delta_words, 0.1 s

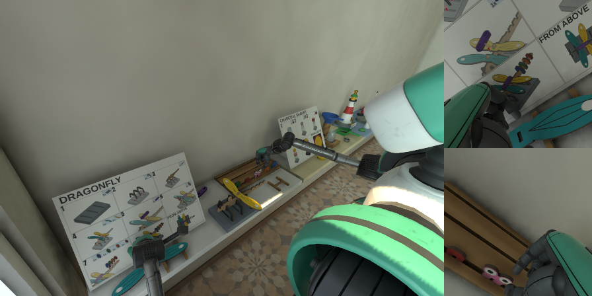R 232 615 857, 0 100 0, -63 0 78, 5, tips 15 32 125, 16 61 125, 6 44 75, -10 40 66, -21 39 60. L -198 665 386, 6 100 5, 63 0 -78, 25, tips 15 -19 124, 15 -75 126, 6 -44 74, -10 -40 66, -21 -39 60. Base. Camera 1498, 2 51 86, 100 -4 0

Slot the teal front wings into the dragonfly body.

R right 0 open 1t500500500i499500500m500500500l500500500 L right 1 down 10 away 1 tipaway 0 close 8t500495500i500505500m500500500r500500500l501500500 B500500500
